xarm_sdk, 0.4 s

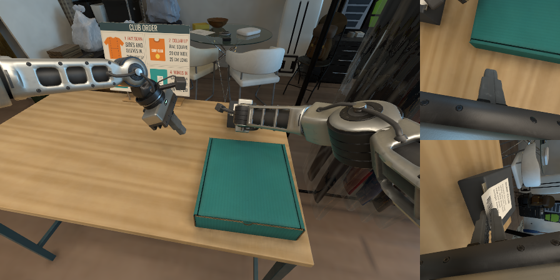R 736 -129 885, 81 -14 -57, 56 -9 82, 6. L 555 87 961, 13 -44 -89, -97 13 -21, 0. Base. Head 0 42. Camera 123 0 1308, 74 0 -67, 0 -100 0
right.set_servo_cartesian([735.9, -128.5, 885.5, 124.5, 0.0, 80.4])
right.set_gripper_position(45)
left.set_servo_cartesian([555.0, 87.0, 960.5, -166.9, -24.3, -103.0])
left.set_gripper_position(0)
base.move(0.0, 0.0, 0.0)
head.move(0.1, 42.0)

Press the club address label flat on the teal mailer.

right.set_servo_cartesian([736.0, -128.7, 886.8, 125.0, 0.0, 80.4])
right.set_gripper_position(6)
left.set_servo_cartesian([555.1, 87.0, 960.9, -166.9, -24.3, -103.0])
head.move(0.1, 42.1)
